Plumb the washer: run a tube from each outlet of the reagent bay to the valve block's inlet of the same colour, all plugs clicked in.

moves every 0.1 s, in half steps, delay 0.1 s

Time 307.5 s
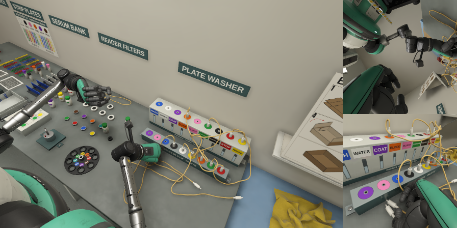C545 R490684375495588547599500511006t518532606i518562608m506544574r490541566l479539559e491649267 L449619391600491504496500600006t517468606i518438608m506456574r490460566l479461559e357637348

R504508504496506501500
R504508504494506500500
R503510503
R501510501497502500500
R501512501
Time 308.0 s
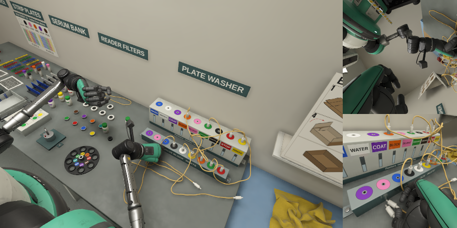C545 R491686375496590544600500508006t518532606i518562608m506544574r490541566l479539559e489649270 L449619391600491504496500600006t517468606i518438608m506456574r490460566l479461559e357637348

R501510501
R500510500i499500500
R500512500
R500514500
R500516500t499499501
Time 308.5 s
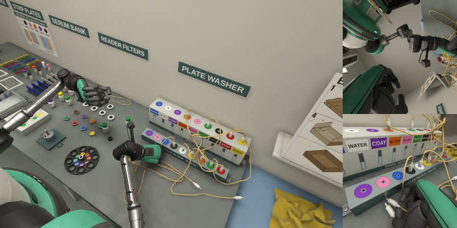C545 R491689376497590544600500508005t518533606i518562608m506544574r490541566l479539559e489649270 L449619391600491504496500600006t517468606i518438608m506456574r490460566l479461559e357637348

R500498500
Rt499499501
Rr500499500
Ri500500501
R500502500t500499500
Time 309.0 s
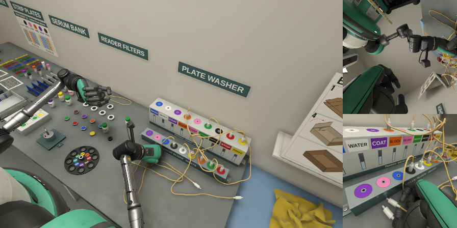C545 R491688376497590543600500508006t517532607i518562608m506544574r490540566l479539559e489649270 L449619391600491504496500600006t517468606i518438608m506456574r490460566l479461559e357637348

hold
hold
hold
Ri500500499
Rt500505500i500494499
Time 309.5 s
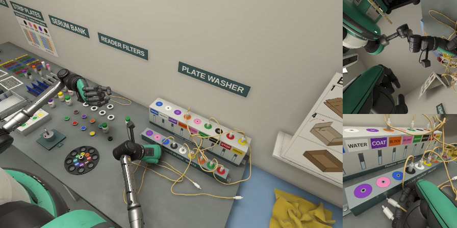C545 R491689375497590544600500508006t517531606i518562609m506544574r490540566l479539559e489649270 L449619391600491504496500600006t517468606i518438608m506456574r490460566l479461559e357637348

hold
R500504500
Ri500495500
R500502500t500502500i500495500
Rt500502500i501495500
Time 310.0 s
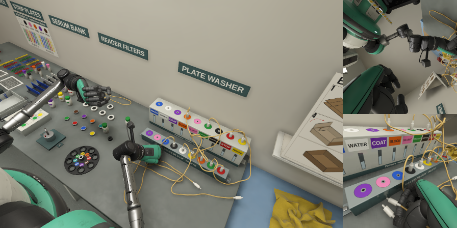C545 R491689375497590544600500508000t517536607i519555608m506544574r490540566l479539559e489649270 L449619391600491504496500600006t517468606i518438608m506456574r490460566l479461559e357637348

Rt500499499i500499499
Rt501502498i501496498m500500499r500501499
Rt501505497i501494496m500500497r500500497l500500497
Rt500507497i501493496
Rm500500497r500500497l501500497
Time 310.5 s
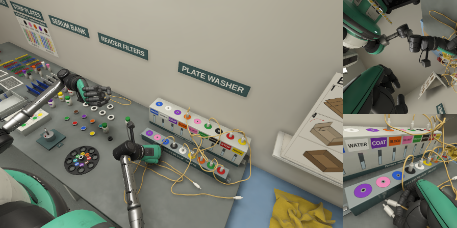C545 R491689375497590543600500508000t518536606i519552608m506544572r490540565l479539558e489649270 L449619391600491504496500600006t517468606i518438608m506456574r490460566l479461559e357637348

Rm500500497r500500497l501501498
Rm500500497r500500497l501501498
Rm500500497r500500497l500500498
Rm500500497r500500497l500500498
hold
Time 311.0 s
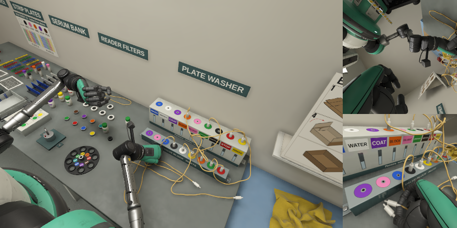C545 R491689375496590544600500508000t518536606i519552607m507544568r490540561l479540554e489649270 L449619391600491504496500600006t517468606i518438608m506456574r490460566l479461559e357637348

Ri501494497m500500497r500501497l500501498
R500500500500502500500
R500498500t501508496i502492495m500501498
R497492497497500500500t502515492i503487491r500502499
R497482492494498500500t502516491i503485490
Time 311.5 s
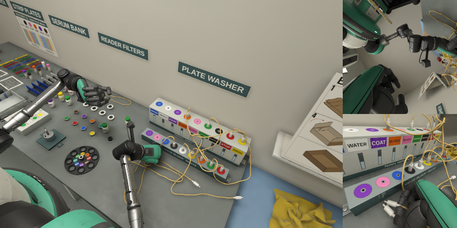C545 R491688375497590543600500507000t518537605i519552607m507545564r490541557l478541552e488649270 L449619391600491504496500600006t517468606i518438608m506456574r490460566l479461559e357637348

R501464482490494499500t501511495i502490494m500500499r500501499l500501499
R508448469484484496500t501508496i502492495r500501498
R522438452479468493500t501509496i501491495
R537434438475452492500t501511494i502489493
R548432426472440489500t502514493i503487492e593474449
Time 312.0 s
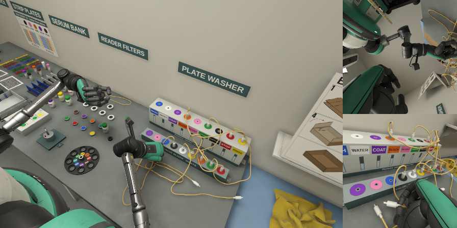C545 R493677367494595530597499523000t517537606i520552608m507545563r490543556l478542551e493649267 L449619391600491504496500600006t517468606i518438608m506456574r490460566l479461559e357637348

R551434426467434485500t502515492i501486490e599462452
R545444438465432476500t503517490i503484488e588456469
R535456453462432468500t503519489i504482487e572454487
R523470472459432456500e558456510
R514480486462434448500t503517490i504484489e547458521
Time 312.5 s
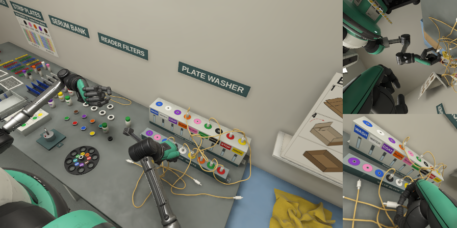C545 R505662350507600497567498574000t517538606i519552608m507545563r490543555l478542551e516640257 L449619391600491504496500600006t517468606i518438608m506456574r490460566l479461559e357637348

R510488493467434442500t502515492i503486490m500501499
R507490504473434439500t502510495i502490494l500500499
R496486530483430438500t502509496i502491495
R485482561493426442500t502510495i502490494
R473482592501424445500t502512493i502488492
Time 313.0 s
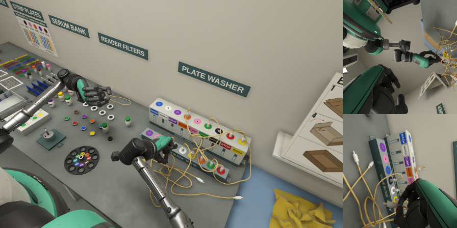C545 R508658353562579495510498599000t517537606i519552608m507546562r490543555l478542550e525630263 L449619391600491504496500600006t517468606i518438608m506456574r490460566l479461559e357637348

R469486613508422449500t502514492i503486490l501500501
R475496616514426455500t503516491i503485489
R489510605517436460500t503517490i503483488e511476520
R513528578517454472500t503519488i504482486
R533540552513472482500
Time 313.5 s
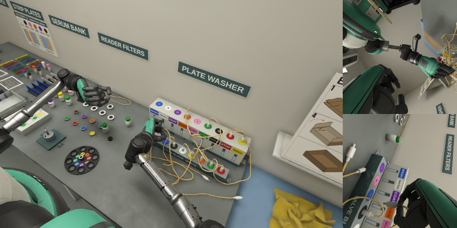C545 R504656382577545545450500587000t517538606i519552608m507546562r490543555l478542551e527624271 L449619391600491504496500600006t517468606i518438608m506456574r490460566l479461559e357637348

R541538524508486491500
R535528507
R521514499503500500500t503517490i504484488
R506504500t502513493i503488492l500500499
R500500500500500500500t502509496i502491495
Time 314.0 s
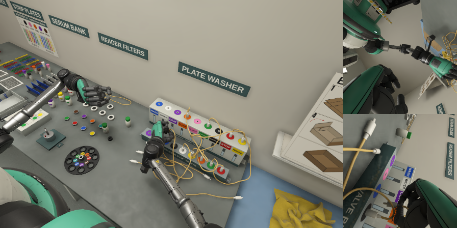C545 R512662387576537553443500582000t517538606i519552608m507546562r490543555l478542551e528624269 L449619391600491504496500600006t517468606i518438608m506456574r490460566l479461559e357637348

hold
Ri502491494
Rl500500501
hold
hold
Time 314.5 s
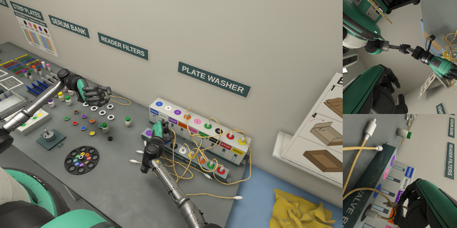C545 R512662387576537553443500582000t517537606i519552608m507546562r490543555l478542550e528624269 L449619391600491504496500600006t517468606i518438608m506456574r490460566l479461559e357637348

hold
hold
hold
hold
hold
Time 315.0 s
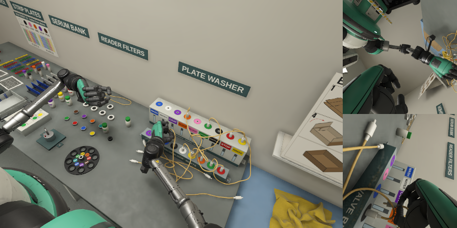C545 R512662387576538553443500582000t517537606i519552608m507546562r490543555l478542551e528624269 L449619391600491504496500600006t517468606i518438608m506456574r490460566l479461559e357637348

hold
hold
hold
hold
hold
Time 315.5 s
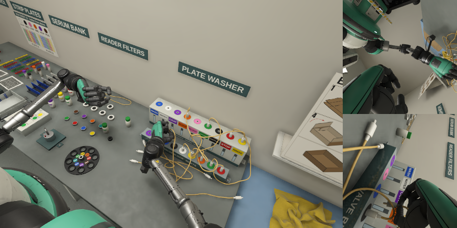C545 R512662387576538553443500582000t517537606i519552608m507546562r490543555l478542551e528624269 L449619391600491504496500600006t517468606i518438608m506456574r490460566l479461559e357637348

hold
hold
R490506510506500500500
R482514518513500499500
R482520516513502499500
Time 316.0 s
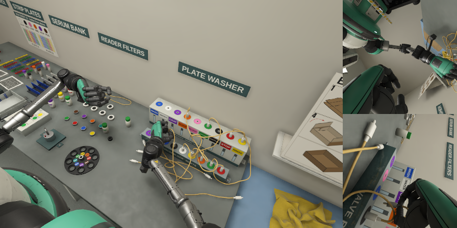C545 R510664389576535555442497582000t517537606i519552608m507546562r490543555l478542551e526626271 L449619391600491504496500600006t517468606i518438608m506456574r490460566l479461559e357637348

R489516509508502500500
R496508504
hold
hold
hold
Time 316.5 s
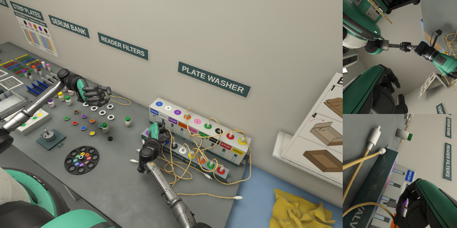C545 R509666390576533555443494582000t517537606i519552608m507546562r490543555l478542551e523629271 L449619391600491504496500600006t517468606i518438608m506456574r490460566l479461559e357637348

hold
hold
hold
hold
hold
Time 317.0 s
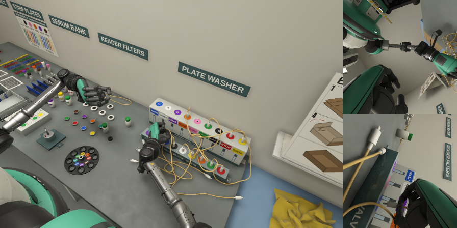C545 R509666390576533556443494582000t517537606i519552608m507546562r490543555l478542551e523629271 L449619391600491504496500600006t517468606i518438608m506456574r490460566l479461559e357637348

hold
hold
hold
R499498487499500510500
R496496479497500520500
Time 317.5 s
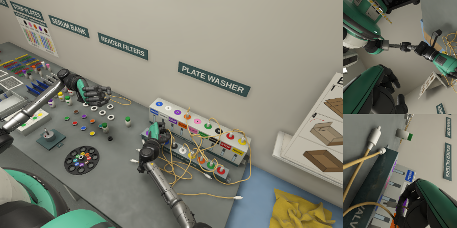C545 R509666390576534555443494582000t517537606i519552608m507546562r490543555l478542551e523629271 L449619391600491504496500600006t517468606i518438608m506456574r490460566l479461559e357637348

R496496479497500520500
R497498489499500513500
R499504496
R500508500500500503500
R500510500
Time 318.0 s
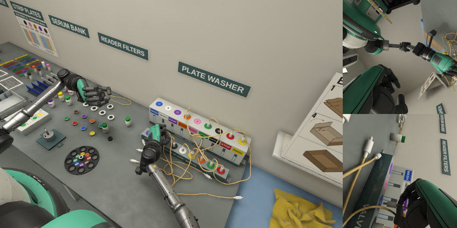C545 R508667387572543555444488582000t517537606i519552608m507546562r490543555l478542551e525628268 L449619391600491504496500600006t517468606i518438608m506456574r490460566l479461559e357637348

R500510500
R499510499e500498503
R500508497
R501508496t502510495i502490493
R503512494t502512494i502488492
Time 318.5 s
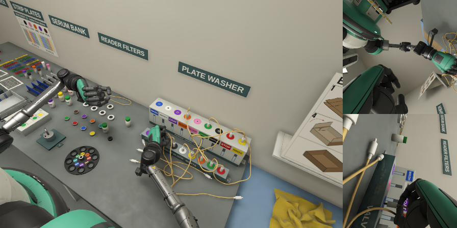C545 R508669386571543555444487582000t517537606i519552608m507546562r490543555l478542551e525628268 L449619391600491504496500600006t517468606i518438608m506456574r490460566l479461559e357636347

R503514494t503514492i503486490
R503514494t503515491i503484489
R501514496t503517490i503483488
Rt504518489i504482487
hold
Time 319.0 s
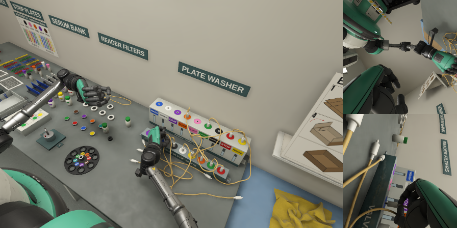C545 R508669386571543555444487582000t516539605i519552608m507546562r490543555l478542551e525629267 L448619391600491504496500600006t517468606i518438608m506456574r490460566l479461559e357636347

hold
R504518496
R506522494
R507526493
R508530494
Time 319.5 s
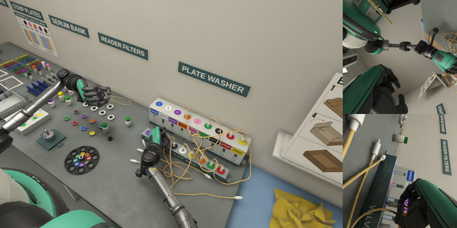C545 R508669386571543556444487582000t516539605i519553608m507546562r490543555l478542551e525629267 L448619391600491504496500600006t517468606i518438608m506456574r490460566l479461559e357636347

R510534493
R508536491
hold
hold
Rt505514493i505480485
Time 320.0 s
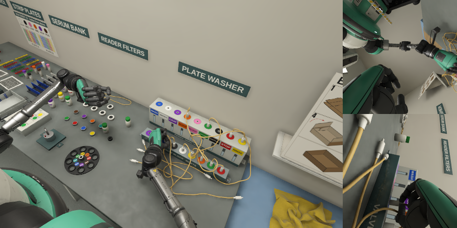C545 R509671386571543556444486582000t515542602i519554609m507546562r490543555l478542551e524630266 L448619391600491504496500600006t517468606i518438608m506456574r490460566l479461559e357636347

hold
R503522494
R500514497
R497506500
R496502501
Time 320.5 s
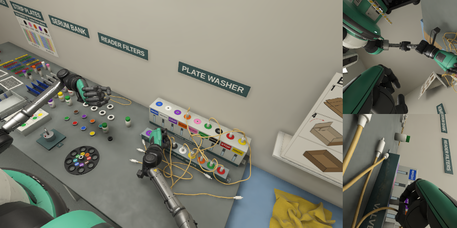C545 R509671386571543555445487582000t516543601i519553609m507546562r490543555l478542551e524629266 L449619391600491504496500600006t517468606i518438608m506456574r490460566l479461559e357637347

R494498503
R493498501
Rt503510497
Ri504483485
Rt503510498
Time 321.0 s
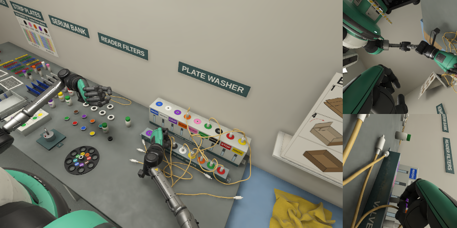C545 R510671386572544555445488582000t517546599i519550609m507546562r490543555l478542551e525629267 L449619391600491504496500600006t517468606i518438608m506456574r490460566l479461559e357637348

Rm500500501 L496500501
R487498501t502505500i503490489m500499503r500499502l501499502 L489500506
R484498501t501494505i500502495m500497505r500499504l500499503 L479500513
R483498500t500487507i499511498m500499507r500498509l501498507 L469500517
Rt501486508i499511498m500500506r500499505l500499504 L463500520
R489498497t500487506i499508499m500500505 L468500519
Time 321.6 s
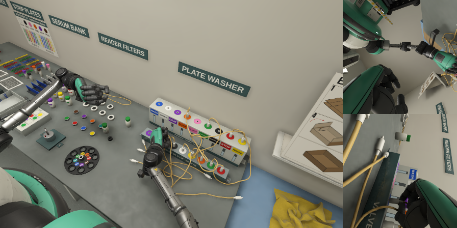C545 R509671386571543555444487582000t517541602i519555608m507543567r490542560l478541554e525629267 L445619393600492504496500600006t517468606i518438608m506456574r490460566l479461559e355636348

R493500496499500499500t501492503i499503500m500500503r500500502l500500502 L475500514
R494496494489500492500t501495502m499500502
R490490493480500486500m499500502 L499500501
R480474486486500489500t500499500m500500502r500500502
R469458480493500496500t500500499r500499501l501499501
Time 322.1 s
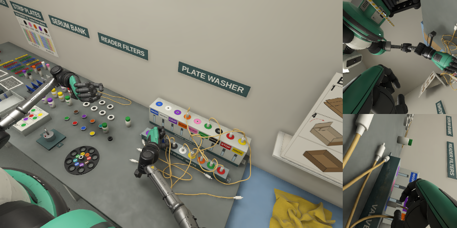C545 R507670385574544552444497583010t518528608i518562607m506543573r490541565l478540558e525628269 L440619396600491504496500600006t517468606i518438608m506456574r490460566l479461559e354635348

R466448477494506506500t499503498r500499501
R465448479490512516500t499504498e504490516
R465472485483524534500t500503499e490498530
R466496492475538551500t500502500
R466512494473546564500 L499500501
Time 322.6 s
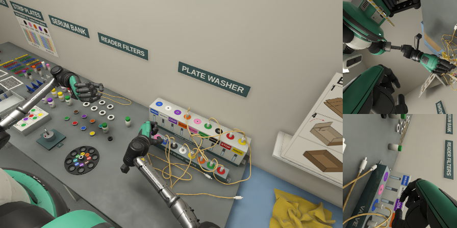C545 R498660379572556541452499588007t517531606i518562607m507543574r490540566l479539559e526626272 L440619396600491504496500600006t517468606i518438608m506456574r490460566l479461559e354635349

R467522493475548571500
R467526493482550575500
R469528492489550576500
R470536493495546574500
R473548493500540571500
